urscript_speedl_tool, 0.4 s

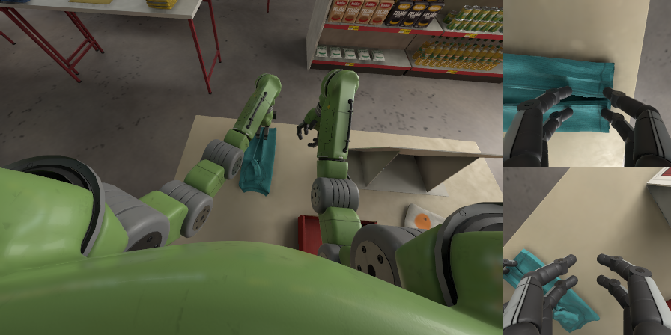R 235 581 405, -4 100 0, 69 3 -72, 30, tips 19 -23 147, 18 23 147, -18 23 146, -18 -23 147. L 53 663 501, -1 100 0, 16 0 99, 45, tips 19 30 146, 18 -30 147, -18 -30 147, -18 30 147. Base. Camera 690, 0 91 42, 100 0 0

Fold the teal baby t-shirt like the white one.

speedl(in_tool([-0.001, 0.000, 0.000, 0.00, 0.00, 0.00]), a=5) # right
rq_move(194) # right
set_thumb([0.000, 0.000, 0.000]) # right
set_index([0.000, 0.000, 0.000]) # right
set_middle([0.000, 0.000, 0.000]) # right
set_ring([0.000, 0.000, 0.000]) # right
speedl(in_tool([0.000, -0.003, 0.021, 0.00, 0.00, 0.00]), a=5) # left
rq_move(165) # left
set_thumb([0.000, 0.000, 0.000]) # left
set_index([0.000, 0.000, 0.000]) # left
set_middle([0.000, 0.000, 0.000]) # left
set_ring([0.000, 0.000, 0.000]) # left
set_base([0.000, 0.000, 0.000])
